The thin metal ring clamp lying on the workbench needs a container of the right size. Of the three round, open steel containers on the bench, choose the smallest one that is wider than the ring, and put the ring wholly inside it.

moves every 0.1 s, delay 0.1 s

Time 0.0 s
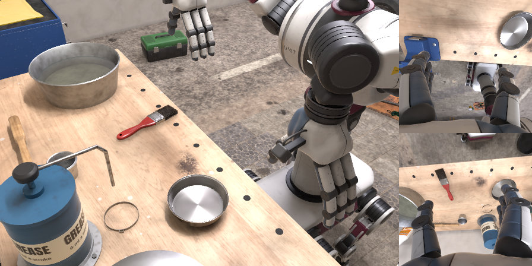C540 R495595453500600500555500417126t500425645i523574647m500574647r477574647e505548531 L547610350500600500445500583126t500576645i523426647m500426647r477426647e627557354

hold
Ri500503499r500503499
Ri500511495r500511495
Ri500517491r500517491
Ri500521487r500521487
Ri500517489r500517489
Ri500511492r500511492
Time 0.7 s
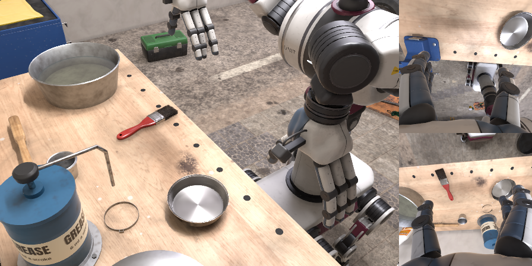C540 R495595453500600500555500417126t500424645i523595635m500574647r477595635e505548531 L547610350500600500445500583126t500576645i523426647m500426647r477426647e627557354

Ri500507494r500507494
L500500500
Rt500501500m500499500
R497500496500503499500t500509500m500491500
R491501489500508499500t500512500m500488500
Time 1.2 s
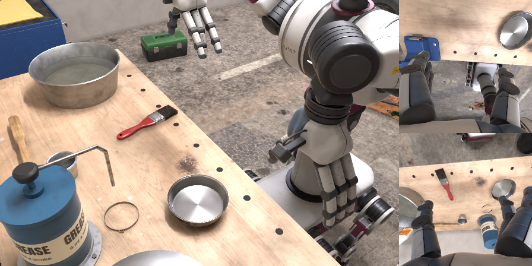C540 R494595452500600500554500416126t500427645i523602629m500571647r477602629e505548530 L547609350500600500444500583126t500576645i523426647m500426647r477426647e627557354

R486504483501513498500t500511500m500489500
R484506480501516497500t500509499m500490499
R484507480500518497500t500507499m500489499
R485508481500519497500t500506500m500489500
R486510483500519497500t500507500m500488500
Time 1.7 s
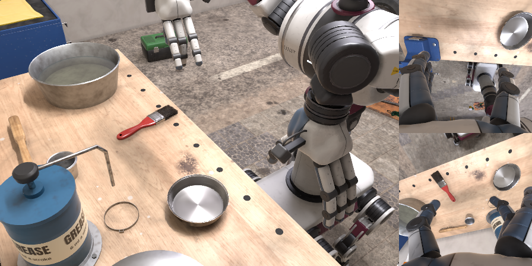C540 R487597443506600500528499404094t500441645i523602629m500552646r477602629e504548519 L547610350500600500444500583126t500576645i523426647m500426647r477426647e627557354

R487511484499519497500t500507500m500487495
R487511485499519497500t500508500m500488491
R488511486499519497500t500509500m500487485e495508488
R489512487498520497500t500509498m500489488e494508490
R489512488498520497500t500509495m500490493e495507491
